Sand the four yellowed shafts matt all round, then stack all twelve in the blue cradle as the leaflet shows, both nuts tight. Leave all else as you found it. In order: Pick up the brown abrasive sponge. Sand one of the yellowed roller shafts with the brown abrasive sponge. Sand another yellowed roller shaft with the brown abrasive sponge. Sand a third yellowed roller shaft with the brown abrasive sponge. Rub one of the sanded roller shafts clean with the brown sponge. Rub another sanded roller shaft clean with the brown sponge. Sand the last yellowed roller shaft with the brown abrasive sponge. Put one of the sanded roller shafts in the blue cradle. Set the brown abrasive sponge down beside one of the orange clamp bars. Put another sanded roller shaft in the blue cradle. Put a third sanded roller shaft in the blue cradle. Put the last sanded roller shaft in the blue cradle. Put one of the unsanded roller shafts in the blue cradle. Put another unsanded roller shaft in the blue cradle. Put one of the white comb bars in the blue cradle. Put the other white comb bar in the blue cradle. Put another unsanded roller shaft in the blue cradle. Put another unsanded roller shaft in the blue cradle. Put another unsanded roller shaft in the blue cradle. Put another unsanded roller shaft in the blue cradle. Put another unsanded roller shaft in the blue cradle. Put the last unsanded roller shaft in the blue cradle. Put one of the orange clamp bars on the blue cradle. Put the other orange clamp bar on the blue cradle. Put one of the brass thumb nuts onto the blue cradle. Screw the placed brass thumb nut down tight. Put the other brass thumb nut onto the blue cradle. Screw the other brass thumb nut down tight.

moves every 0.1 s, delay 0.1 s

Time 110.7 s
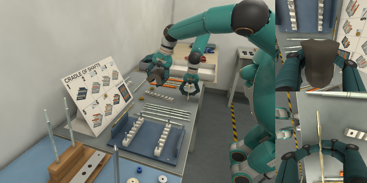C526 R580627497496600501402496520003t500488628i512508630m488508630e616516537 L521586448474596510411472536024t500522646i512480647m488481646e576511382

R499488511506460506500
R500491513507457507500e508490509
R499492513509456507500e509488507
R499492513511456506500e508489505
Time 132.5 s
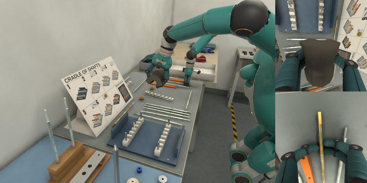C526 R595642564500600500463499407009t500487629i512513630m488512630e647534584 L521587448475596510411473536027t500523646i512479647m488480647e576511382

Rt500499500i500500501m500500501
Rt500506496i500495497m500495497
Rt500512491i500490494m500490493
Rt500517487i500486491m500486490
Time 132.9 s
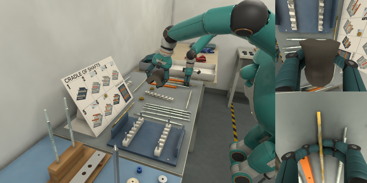C526 R595642564500600500463499407004t500489628i512510629m488510629e647534584 L521587448475596510411473536027t500523646i512479647m488480647e576511382

Rt500516489i500487493m500486492
Rt500516490i500487493
Rm500486493
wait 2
R501500501 L506502506499500497500
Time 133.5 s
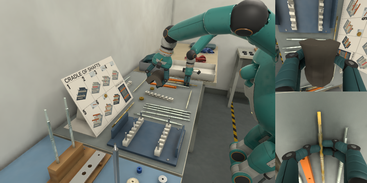C526 R595642564500600500462500407003t500490627i512510629m488510629e647534584 L521587448475596510411473536027t500523646i512479647m488480647e576511382

R501496501 L513504513497500493500
R501487501 L524507523494500486500
R500477500500499500500 L533510532492500481500
R499470497500497501500 L539513537490500478500
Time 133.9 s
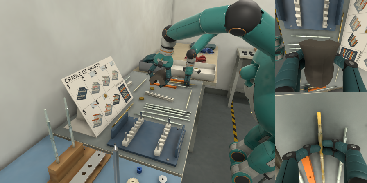C526 R595639564500600500463500407003t500490628i512510629m488510630e650531585 L529589455489599505408488537027t500523646i512479647m488480647e572513394

R497466493501493503500i500486492m500485490 L542514539490500476500
R493470484503484506500e507482498 L541513538491500476500
R489476475505473510500e502483495 L538513535491500478500
R486482467508465512500 L527510526493500484500
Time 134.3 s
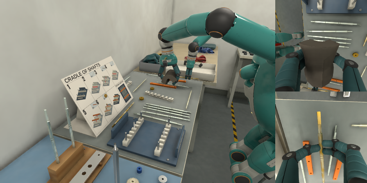C526 R593626559493600502480501402003t500490628i512509629m488510630e653524584 L547595471524597490410526536027t500523646i512479647m488480647e568521416

R485484463510461513500 L517505517496500490500
R485486461513460513500 L508503507
R484486461516461513500 L503502503500500499500
R484485461518462512500e478489481 L502502505
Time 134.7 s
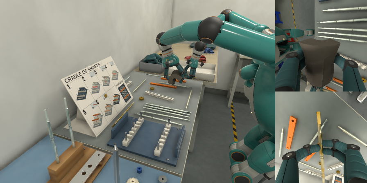C526 R586619544470595508535519408003t500490628i512509629m488510630e648520580 L554597478536592485414539534027t500523646i512479647m488480647e568525423

R484486462520462511500e475489478 L504504511
R485487464522465510500e472490475 L509505522
R487489468521469509500 L513508531
R489489476516477507500 L514507536
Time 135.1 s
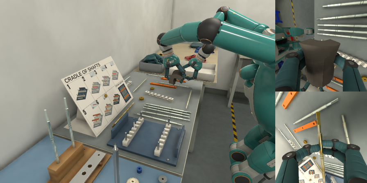C526 R580614530452587514568547443003t500490628i512509629m488510630e639517572 L556599483536592485415539534027t500523646i512479647m488480647e568526427

R494495485511486505500 L514509534
R497498493505493503500 L511507525e508507524
L507504516e506504515
R500499500 L503501507e503501507
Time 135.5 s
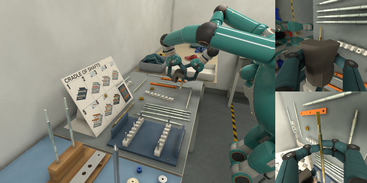C526 R577611522441580515574560471003t500490628i512509629m488510630e633515566 L562602497536592485415539534027t500523646i512479647m488480647e573531441

L501501502
hold
hold
hold
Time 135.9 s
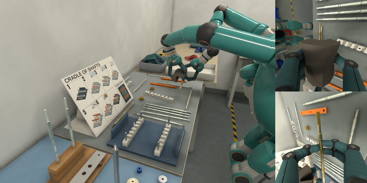C526 R577611522441580515574560471003t500490628i512509629m488510630e633515566 L562602499536592485414539534027t500523646i512479647m488480647e573531442

hold
R500500500500502500500i500487493m500484489 L503501499
R500500500500503500500 L506503497
L511505495
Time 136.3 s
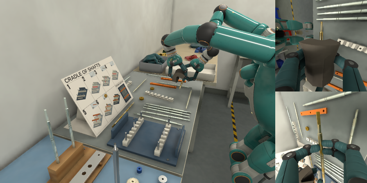C526 R577611522442580516574560469003t500490628i512509629m488510630e633515565 L564603498536592486414539534027t500523646i512479647m488480647e573530441

L515508494
L514512494
L511516495
L509518496
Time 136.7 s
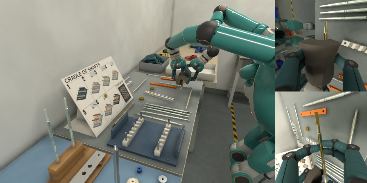C526 R577611522442580516574560469003t500490628i512509629m488510630e633515565 L569607496536592486414539534027t500524646i512479647m488480647e571529438

R500499500499501500500 L508518497t500495499i500503499m500503499
L506513498t500490497i500507498m500506498
L504508499t500490497m500507498
Rm500482487 L502505499t500491497i500507498
